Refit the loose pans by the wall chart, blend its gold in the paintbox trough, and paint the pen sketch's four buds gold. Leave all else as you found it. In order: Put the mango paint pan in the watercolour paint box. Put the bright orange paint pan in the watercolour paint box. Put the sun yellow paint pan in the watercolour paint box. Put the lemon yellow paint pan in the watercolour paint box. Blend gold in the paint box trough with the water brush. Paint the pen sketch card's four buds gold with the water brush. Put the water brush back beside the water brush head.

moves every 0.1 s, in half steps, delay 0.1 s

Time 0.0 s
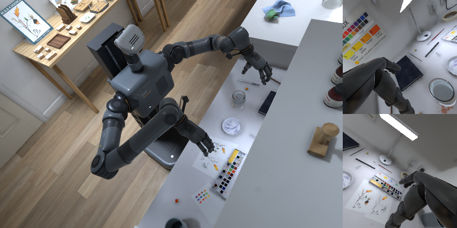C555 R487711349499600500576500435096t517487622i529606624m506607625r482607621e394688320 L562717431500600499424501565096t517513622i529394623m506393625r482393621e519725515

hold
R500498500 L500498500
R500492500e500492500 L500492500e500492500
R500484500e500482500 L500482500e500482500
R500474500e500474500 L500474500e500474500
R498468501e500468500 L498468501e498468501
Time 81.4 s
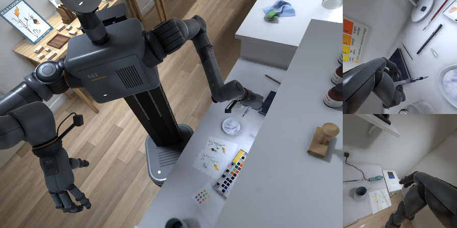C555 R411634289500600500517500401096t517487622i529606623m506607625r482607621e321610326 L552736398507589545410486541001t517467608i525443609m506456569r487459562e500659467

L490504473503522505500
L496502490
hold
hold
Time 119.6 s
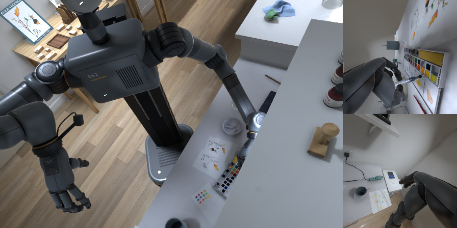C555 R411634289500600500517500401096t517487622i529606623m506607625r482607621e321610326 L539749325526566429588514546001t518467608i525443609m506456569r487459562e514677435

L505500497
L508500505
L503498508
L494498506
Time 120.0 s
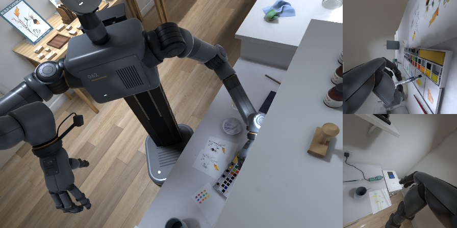C555 R411634289500600500517500401096t517487622i529606623m506607625r482607621e321610326 L540748325526566429588514546001t518467608i525443609m506456569r487459562e514677435

L492500498
L495500492
L503500493
L510500501
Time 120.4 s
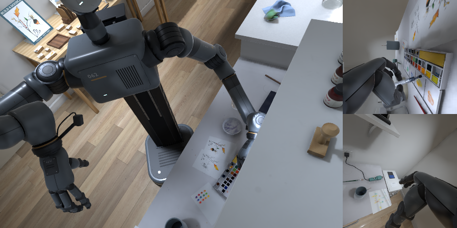C555 R411634289500600500517500401096t517487622i529606623m506607625r482607621e321610326 L539748324526566429588514545001t518467608i525443609m506456569r487459562e514677435

L506500506
L498500508
L492500503
L492498495
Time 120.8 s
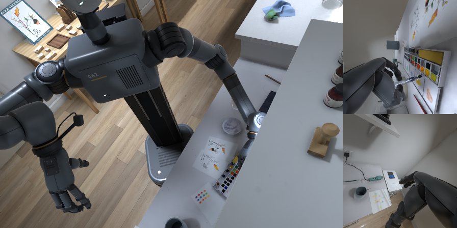C555 R411634289500600500517500401096t517487622i529606623m506607625r482607621e321610326 L540749325526566429588514546001t518467608i525443609m506456569r487459562e514677435

L499498491
L507500496
L507500503
L503500508
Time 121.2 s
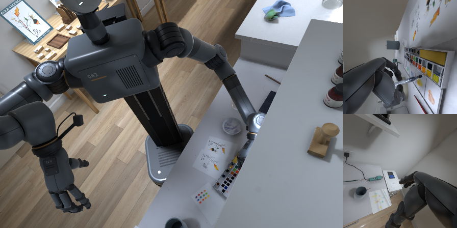C555 R411634289500600500517500401096t517487622i529606623m506607625r482607621e321610326 L540748324526566429588514545001t518467608i525443609m506456569r487459562e514677434

L494500506
L491500501
L497500495
L505500492
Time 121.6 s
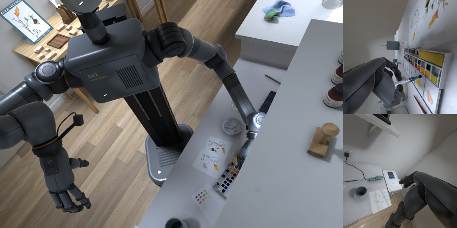C555 R411634289500600500517500401096t517487622i529606623m506607625r482607621e321610326 L539748325526566429588514546001t518467608i525443609m506456569r487459562e514677435

L506500498
L507498507
L502488511
L498478508
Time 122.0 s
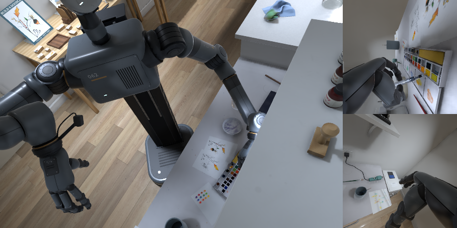C555 R411634289500600500517500401096t517487622i529606623m506607625r482607621e321610326 L541748325526566429588514546001t518467608i525443609m506456569r487459562e515677436

L498484504
hold
L500500500
hold
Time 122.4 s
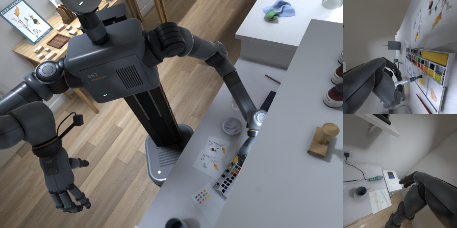C555 R411634289500600500517500401096t517487622i529606623m506607625r482607621e321610326 L540745326526566429588514546001t518467608i525443609m506456569r487459562e515676437

L497500499
L484500489
L466500477
L447500465
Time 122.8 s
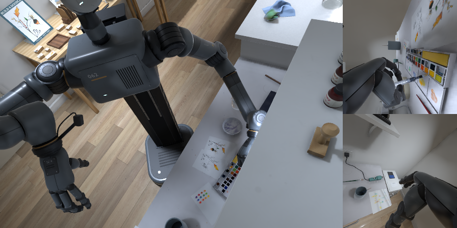C555 R411634289500600500517500401096t517487622i529606623m506607625r482607621e321610326 L538746324526566429588514546001t518467608i525443609m506456569r487459562e515676436

L433500455
L428500451
L427500449
L428500451
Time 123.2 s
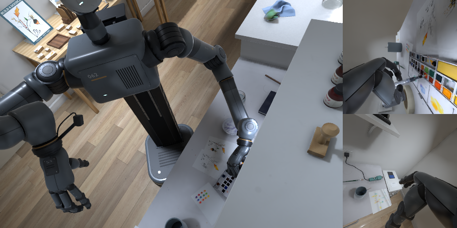C555 R411634289500600500517500401096t517487622i529606623m506607625r482607621e321610326 L524746314526566429588514546001t518467608i525443609m506456569r487459562e513679433

L429502453e489520471
L437504457
L450506466
L471516481
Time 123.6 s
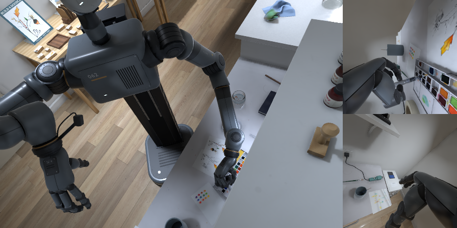C555 R411634289500600500517500401096t517487622i529606623m506607625r482607621e321610326 L510746304526566429588514546001t518467608i525443609m506456569r487459562e511683427

L490524492
L497520499
L502508499
L504504502
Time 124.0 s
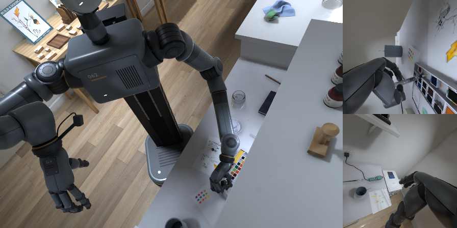C555 R411634289500600500517500401096t517487622i529606623m506607625r482607621e321610326 L507750302526566429588514545001t518467608i525443609m506456569r487459562e509685425

L504500502
L499500503
L496498498
L495500496
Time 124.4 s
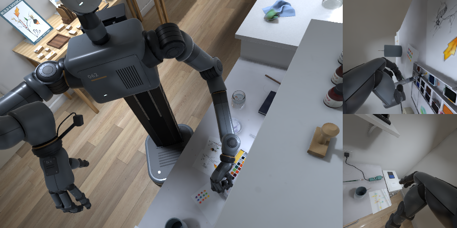C555 R411634289500600500517500401096t517487622i529606623m506607625r482607621e321610326 L507751303526566429588514545001t518467608i525443609m506456569r487459562e509685425

L497500495
L501500497
L504500500
hold
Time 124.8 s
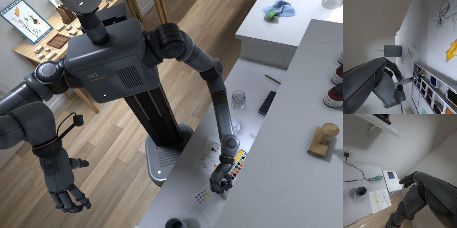C555 R411634289500600500517500401096t517487622i529606623m506607625r482607621e321610326 L507751302526566429588514545001t518467608i525443609m506456569r487459562e509685424

hold
hold
L503484505
L510470512
